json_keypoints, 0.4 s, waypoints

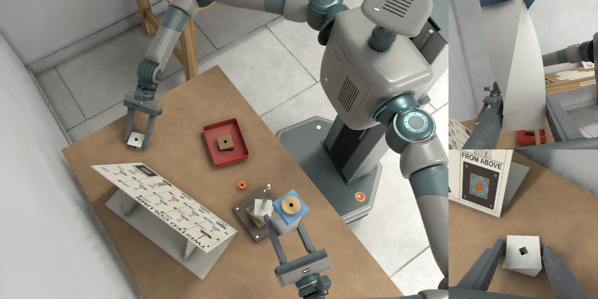R 778 -215 20, 49 49 -72, 70 -71 0, 65. L 502 306 328, -5 -100 0, -100 5 0, 56. Base. Camera 749 525 1369, -17 -39 -91, -92 40 0
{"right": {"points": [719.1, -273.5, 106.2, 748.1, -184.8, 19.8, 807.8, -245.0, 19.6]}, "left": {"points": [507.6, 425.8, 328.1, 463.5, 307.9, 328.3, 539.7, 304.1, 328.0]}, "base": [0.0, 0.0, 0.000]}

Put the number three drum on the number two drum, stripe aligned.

{"right": {"points": [719.3, -272.9, 105.5, 749.5, -185.3, 19.0, 807.1, -243.3, 19.0]}, "left": {"points": [507.4, 425.7, 328.2, 466.5, 307.6, 328.4, 536.3, 304.1, 328.2]}}
